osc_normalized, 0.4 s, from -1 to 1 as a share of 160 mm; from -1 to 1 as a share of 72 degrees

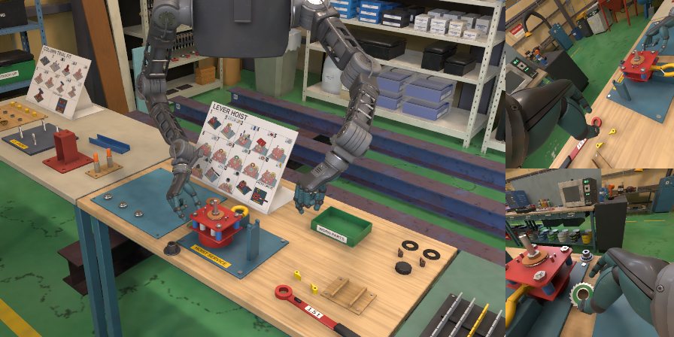R 412 -171 40, 41 47 -78, 74 -67 -1, 34, tips 15 13 124, 15 80 125, 6 43 74, -10 40 66. L 667 165 215, -1 0 -100, -32 95 1, 17, tips 15 -25 125, 15 -70 125, 6 -43 74, -10 -40 66. Base. Camera 1833 -68 947, -88 6 -46, 6 100 2

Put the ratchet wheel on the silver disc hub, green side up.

[0.045, 0.052, -0.121, 0.006, -0.008, 0.000, 0.29, 0.000, 0.000, 0.000, 0.000, 0.000, 0.000, 0.000, 0.000, 0.000, 0.000, 0.000, 0.000, 0.000, 0.000, 0.000, 0.000, 0.000, 0.000, 0.65, 0.000, 0.000, 0.000, 0.000, 0.000, 0.000, 0.000, 0.000, 0.000, 0.000, 0.000, 0.000, 0.000, 0.000, 0.000]
